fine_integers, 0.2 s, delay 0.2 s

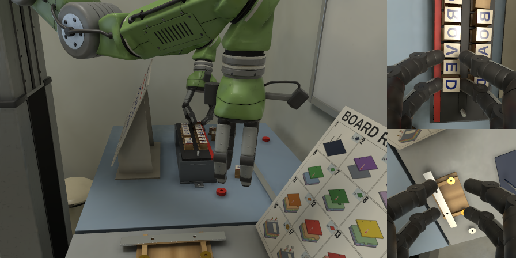R 377 -442 196, 0 0 -100, -34 -94 0, 28, tips 18 -22 147, 18 21 147, -18 22 147, -18 -22 147. L 381 52 104, -11 -36 -92, -99 0 12, 15, tips 19 15 146, 18 -16 146, -18 -16 147, -18 16 147. Base. Camera 259 -884 434, 11 93 -36, 99 -11 2
37731,-44209,19577,30901,-5475,-10,2776,1842,-2229,14651,1842,2147,14667,-1842,2212,14661,-1842,-2201,14653,38133,5227,10437,19890,-19492,2569,1474,1867,1507,14644,1842,-1567,14619,-1842,-1624,14680,-1842,1617,14693,0,0,0

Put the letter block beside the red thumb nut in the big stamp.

37734,-44209,19570,30904,-5475,-13,2761,1842,-2155,14647,1842,2156,14662,-1842,2221,14656,-1842,-2209,14648,38044,5235,9941,19980,-19755,3053,1501,1865,1520,14648,1842,-1594,14628,-1842,-1022,14480,-1842,1079,14511,-6,1,0
